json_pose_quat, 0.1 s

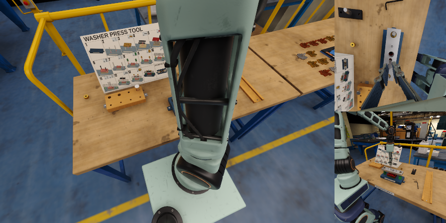R 366 -163 193, 1 0 -100, -92 -39 -1, 14. Base. Camera -15 111 626, 50 -18 -85, -34 -94 0
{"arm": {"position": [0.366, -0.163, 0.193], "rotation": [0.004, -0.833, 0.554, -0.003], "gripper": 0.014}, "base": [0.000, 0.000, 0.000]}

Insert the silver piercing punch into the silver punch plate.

{"arm": {"position": [0.366, -0.163, 0.185], "rotation": [0.002, -0.834, 0.552, -0.005], "gripper": 0.008}}
